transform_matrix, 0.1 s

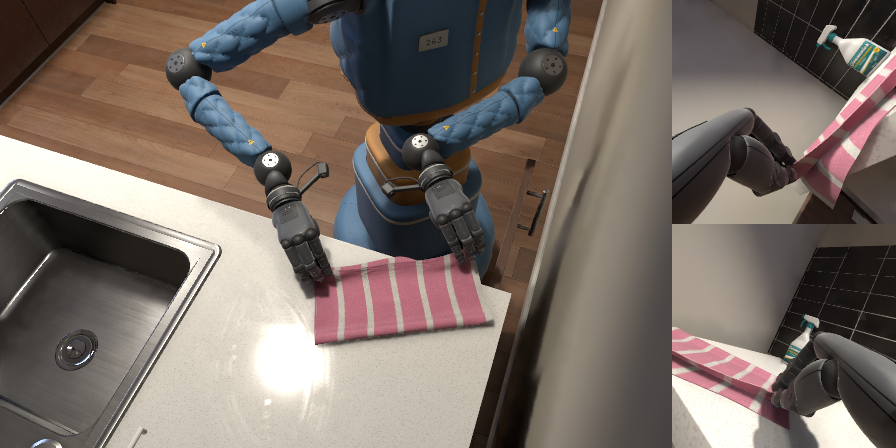R 491 -449 940, 70 11 -70, 71 -21 67, 0, tips 16 37 125, 24 49 124, 6 51 125, -13 51 122. L 565 -209 940, 78 7 -62, -62 20 -76, 0, tips 17 -37 124, 24 -51 125, 6 -50 125, -13 -51 121. Camera 990 -549 1817, -55 15 -82, 38 92 -8
right matrix: 0.078 0.707 0.703 0.491 0.972 -0.212 0.105 -0.449 0.224 0.675 -0.703 0.940; gripper: 0.000; thumb: 0.016 0.037 0.125; index: 0.024 0.049 0.124; middle: 0.006 0.051 0.125; ring: -0.013 0.051 0.122
left matrix: -0.069 -0.617 0.784 0.565 -0.976 0.203 0.075 -0.209 -0.206 -0.760 -0.616 0.940; gripper: 0.000; thumb: 0.017 -0.037 0.124; index: 0.024 -0.051 0.125; middle: 0.006 -0.050 0.125; ring: -0.013 -0.051 0.121

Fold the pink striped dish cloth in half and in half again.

right matrix: 0.078 0.706 0.703 0.491 0.972 -0.212 0.105 -0.449 0.224 0.675 -0.703 0.940; gripper: 0.028; thumb: 0.017 0.022 0.124; index: 0.026 0.070 0.125; middle: 0.006 0.068 0.126; ring: -0.014 0.069 0.122
left matrix: -0.068 -0.617 0.784 0.565 -0.976 0.203 0.075 -0.209 -0.206 -0.760 -0.616 0.940; gripper: 0.029; thumb: 0.017 -0.022 0.123; index: 0.026 -0.071 0.125; middle: 0.006 -0.068 0.125; ring: -0.014 -0.069 0.121
